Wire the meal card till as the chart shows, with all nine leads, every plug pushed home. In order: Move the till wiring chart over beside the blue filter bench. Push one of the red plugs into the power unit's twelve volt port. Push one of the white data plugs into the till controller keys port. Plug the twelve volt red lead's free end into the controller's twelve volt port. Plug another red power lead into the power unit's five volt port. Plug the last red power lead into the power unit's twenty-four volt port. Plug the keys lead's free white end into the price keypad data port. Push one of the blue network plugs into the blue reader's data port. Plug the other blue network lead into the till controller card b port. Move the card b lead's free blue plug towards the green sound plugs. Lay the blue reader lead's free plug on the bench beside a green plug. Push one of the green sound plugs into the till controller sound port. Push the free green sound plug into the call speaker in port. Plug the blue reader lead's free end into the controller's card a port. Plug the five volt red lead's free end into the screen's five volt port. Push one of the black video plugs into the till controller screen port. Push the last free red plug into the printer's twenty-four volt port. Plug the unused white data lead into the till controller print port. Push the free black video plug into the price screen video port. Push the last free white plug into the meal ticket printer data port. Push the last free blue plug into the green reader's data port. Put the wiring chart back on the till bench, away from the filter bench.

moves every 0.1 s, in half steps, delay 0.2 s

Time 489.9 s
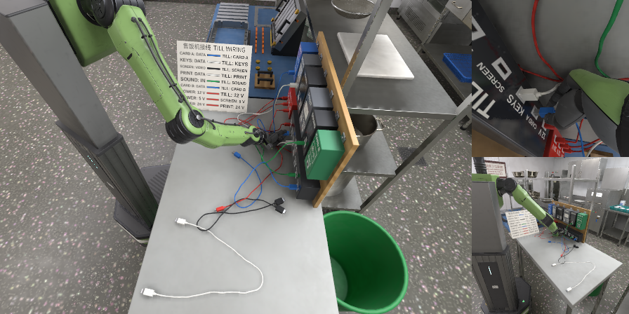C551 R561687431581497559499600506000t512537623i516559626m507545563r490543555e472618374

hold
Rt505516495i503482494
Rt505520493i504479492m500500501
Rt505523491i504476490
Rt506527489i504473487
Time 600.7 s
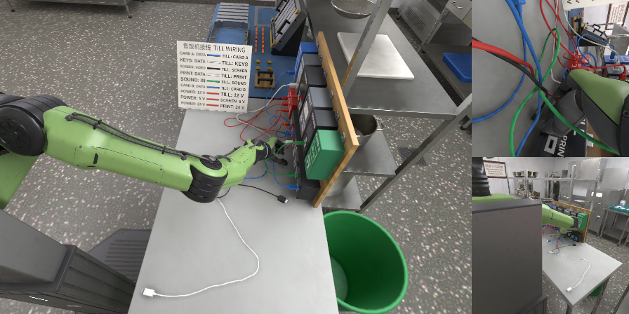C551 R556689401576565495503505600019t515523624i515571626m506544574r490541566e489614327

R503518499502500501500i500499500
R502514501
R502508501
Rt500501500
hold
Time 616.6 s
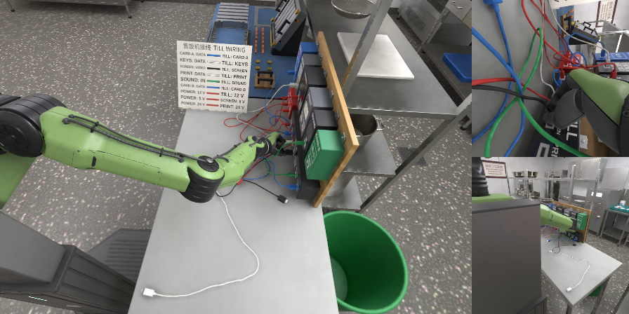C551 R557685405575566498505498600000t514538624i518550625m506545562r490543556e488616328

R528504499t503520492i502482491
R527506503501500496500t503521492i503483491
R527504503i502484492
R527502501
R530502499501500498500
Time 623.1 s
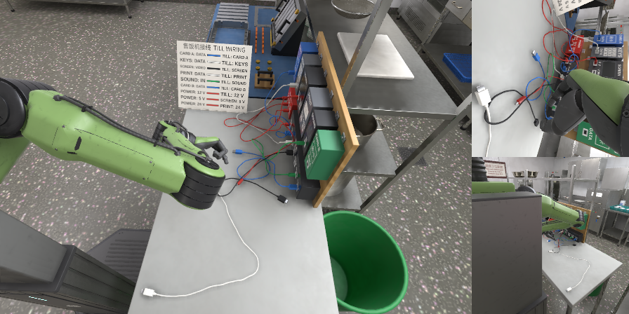C551 R496664374561564454551513585017t515524624i515569625m507544574r490540566e488599317

R501452498e502454501
R501454498e502456501
R500454500e500456500
R500454500e500456500
R502452501e502454501
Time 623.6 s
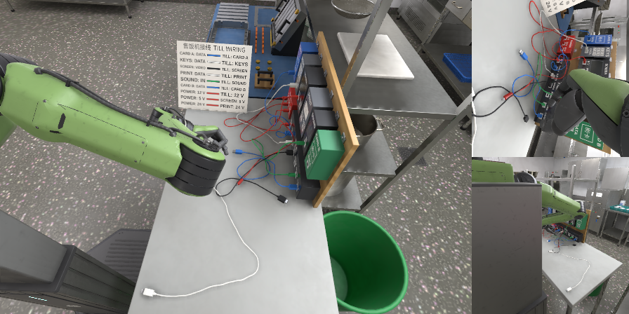C551 R497653374562564454551513585017t515524624i515569625m507544574r490540566e488589317

R502454501e502454501
R500454500e502454501
R501452498e502454501
R501454498e500454500
R500462500e499460497
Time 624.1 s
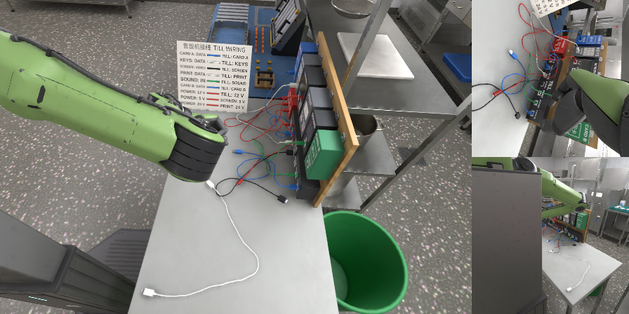C551 R496639374562564454551513585017t515524624i515569625m507544574r490540566e488574317

R500472500e497468497
R502484501e499480497
hold
hold
hold
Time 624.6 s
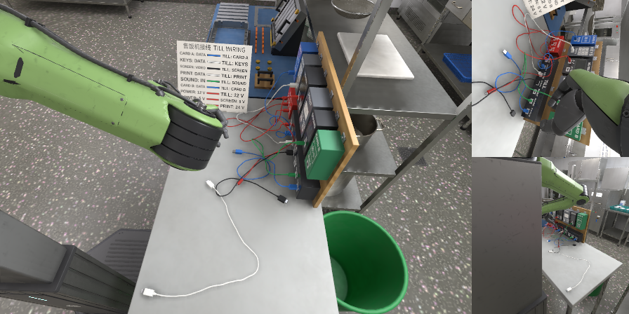C551 R497633374561564453551513585017t515524624i515569625m507544574r490540566e488567317

R498498499
hold
R491504489499502502500
R477514469496506505500
R465522448495510509500
R455526434494512511500
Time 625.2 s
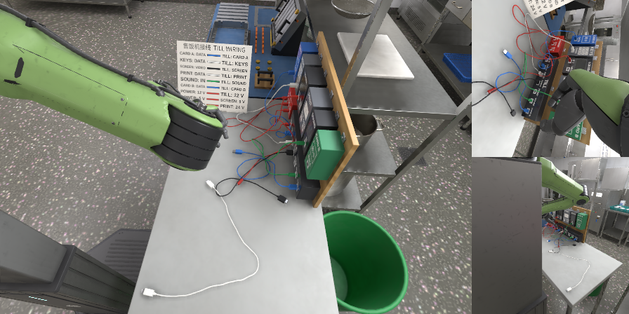C551 R495634373559565452552514584017t515524624i515569625m507544574r490540566e487568315

R449528426494514513500
R446528423495516515500
R446528423495518515500
R446526423493518515500
R446526423493518515500
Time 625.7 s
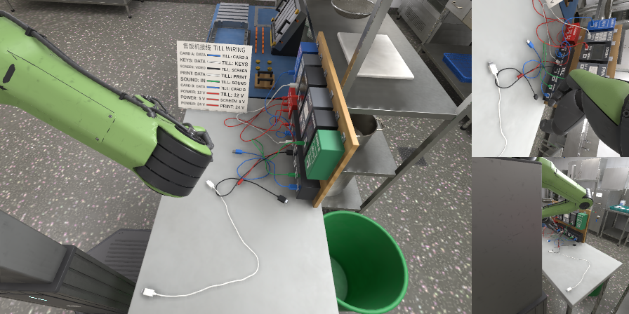C551 R482641353545568443560525576017t515524624i515569625m507544574r490540566e481571303

R447526425495518515500
R452522431496516513500
R458518442496514511500
R470514458497510509500
R486506480
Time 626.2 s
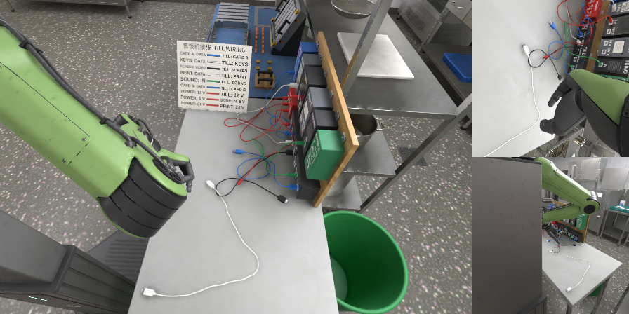C551 R468647333526570433567537565017t515524624i515569625m507543574r490540566e473573290

R495502496
hold
hold
R513512513503512492500t500503500i500498500
R527528526506524487500t501510498i501492498m500500498r500500498
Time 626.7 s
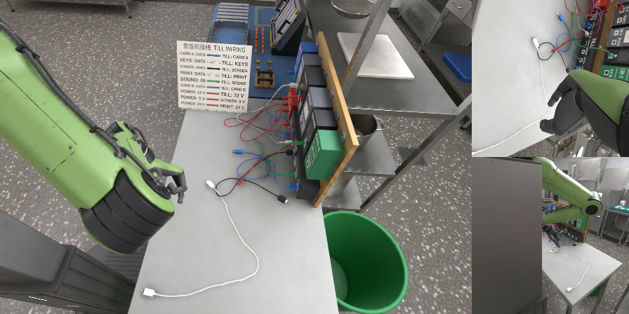C551 R465649329522570432568539562017t515524624i515569625m507544574r490540566e472573288

R536538537508532484500t500505499i500496499m499500500r501500500
R542542544508538482500t499498500i499502500m500500501r500500501
R546542545508540482500t499495501
R546542545508540482500
R545540543508538482500i500501501
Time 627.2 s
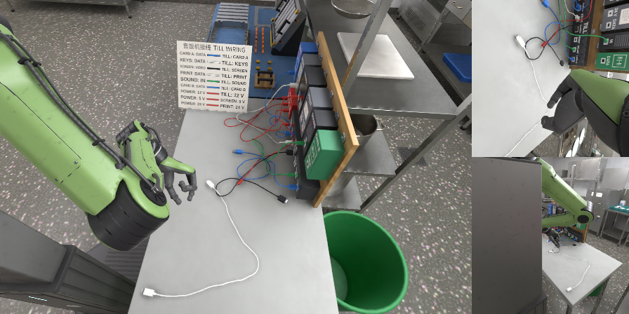C551 R473658337512572431586526543011t515528624i515566625m506543574r490540566e465588296

R542536539508536484500
R535530533506530487500
R527524526506524489500
R516512516504514493500
hold
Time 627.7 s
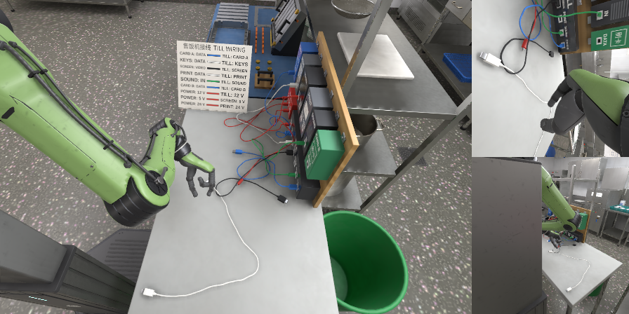C551 R483668348500575434599511513015t515526624i515568626m507543574r490540566e461599310

R501498498
hold
hold
hold
B503500498
